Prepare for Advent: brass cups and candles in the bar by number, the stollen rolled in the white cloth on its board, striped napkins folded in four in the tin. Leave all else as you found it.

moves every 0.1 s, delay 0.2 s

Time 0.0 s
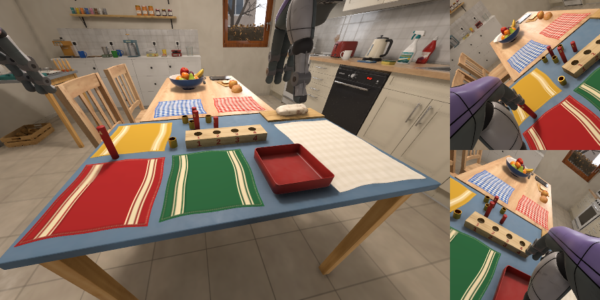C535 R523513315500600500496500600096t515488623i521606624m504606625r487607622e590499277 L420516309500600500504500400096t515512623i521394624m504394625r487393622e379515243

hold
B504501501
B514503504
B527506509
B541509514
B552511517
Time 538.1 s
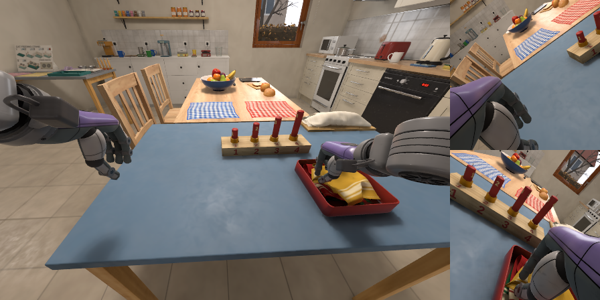C535 R563576325501598519508480598010t515529624i515565627m506543573r490540565e622533247 L449553308499600509505509401025t515473624i521433625m504433625r488433622e382523250

R502499507505500500500
R501500505503500500500
hold
R500500501501500500500
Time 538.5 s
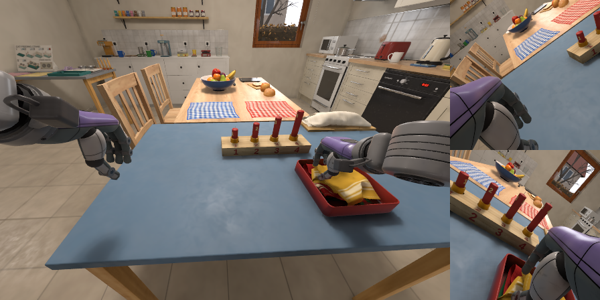C535 R564575329502596526508474596016t515525624i515569626m506543574r490540566e622533247 L449553308499600509505509401025t515473624i521433625m504433625r488433622e382523250

hold
hold
hold
R499503502t500501500
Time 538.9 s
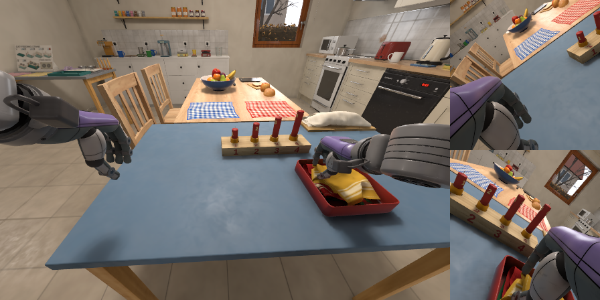C535 R564575330502596528508472596016t515525624i515569626m506543574r490540566e622533247 L449553308499600509505509401025t515473624i521433625m504433625r488433622e382523250

R499507504
R499509504
R499508503
R499506501
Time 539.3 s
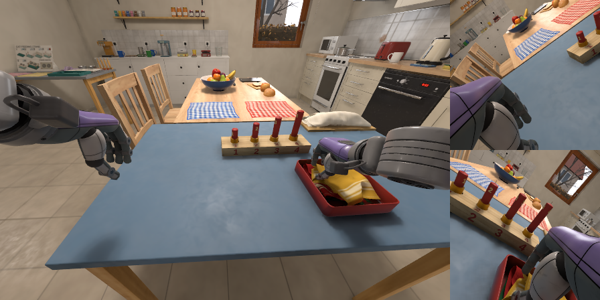C535 R563577331502596527508473596016t515525624i515569626m506543574r490540566e622534248 L449553308499600509505509401025t515473624i521433625m504433625r488433622e382523250

R500505500
R501503497
R502502494
R502501492i500499500
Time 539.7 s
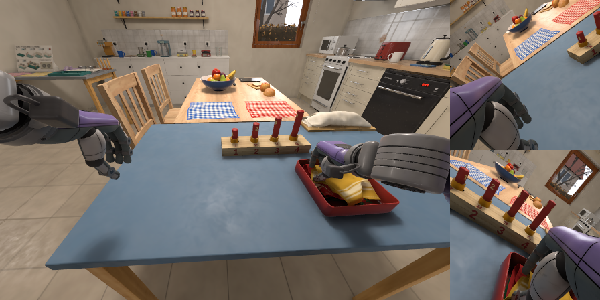C535 R563579331502596527508472596015t515526624i515569626m506543574r490540566e622534249 L449553308499600509505509401025t515473624i521433625m504433625r488433622e382523250

R502500492
R501500492
R501500492
hold
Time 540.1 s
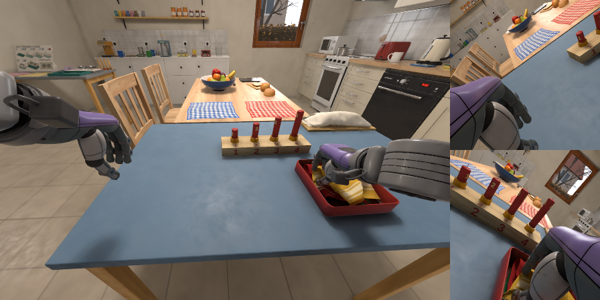C535 R564579328502596528508472596015t515526624i515568626m506543574r490540566e623535246 L449553308499600509505509401025t515473624i521433625m504433625r488433622e382523250

hold
R500500500
hold
R500500500499500500500
R500501501496500500500
